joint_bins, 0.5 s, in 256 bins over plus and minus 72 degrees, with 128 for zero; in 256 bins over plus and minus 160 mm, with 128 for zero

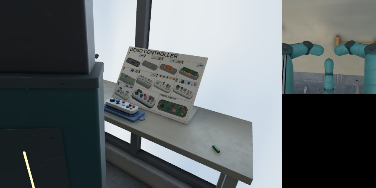R joints -1 14 99 13 -67 164, 547 37 70, 12 4 -99, -95 -29 -13, 24, tips 0 -20 136, 17 10 136, -18 10 136. Torso joints 660. Base. Camera -400 -141 376, 91 -15 -38, -14 -99 6

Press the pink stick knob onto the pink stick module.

115 156 75 124 159 132 41 128 128 128 128 128 128 128 128 128 128 128 128 128
